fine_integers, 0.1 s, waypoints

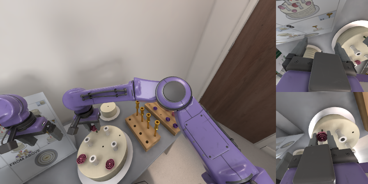R 430 150 145, 0 0 -100, -10 -100 0, 33. L 400 339 172, 0 0 -100, 0 -100 0, 94. Base. Camera 134 -18 592, 76 -17 -63, -21 -98 0
43030,15024,14500,-31374,1536,7,3337,39959,33873,17178,31415,1,6,9400,0,0,0

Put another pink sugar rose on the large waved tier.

43030,14939,12393,-31409,1645,-3,3143,39983,33868,17171,31419,1,9,9400,104,1,-8
